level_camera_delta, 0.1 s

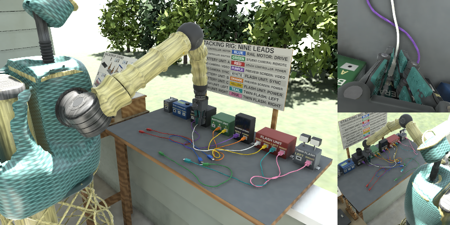R 174 690 1511, 0 100 -1, -68 0 73, 12. Base. Camera 739, -1 38 92, 100 2 0

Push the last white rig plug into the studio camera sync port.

R507500506501500499488 B500500500
